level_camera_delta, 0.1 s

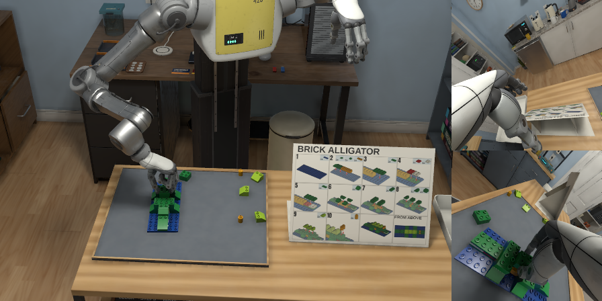R -190 1150 1382, 0 99 -11, 100 0 1, 14, tips 15 30 134, 16 71 135, 7 48 68, -11 47 60. L 325 669 1413, 0 100 0, -36 0 93, 104, tips 9 10 133, 25 -112 135, 6 -113 135, -11 -113 131. Base. Camera 1222, 0 58 81, 100 -1 0

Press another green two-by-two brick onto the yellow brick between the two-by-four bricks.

R500505498509500500486t501527491i505473490m500500500r500500500 L500500499500500500500 B500500500
